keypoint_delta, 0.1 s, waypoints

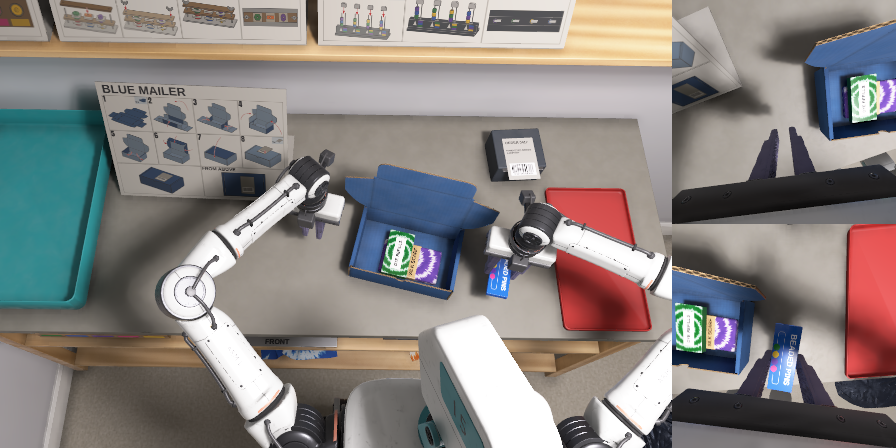R 371 1216 400, 0 100 -1, 97 0 -24, 44. L -42 1206 487, 0 100 0, 97 0 -25, 20. Base. Camera 2127, 1 92 39, 100 -1 0

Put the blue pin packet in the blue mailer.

R461501511512500498492500502 L500500500 B500500500
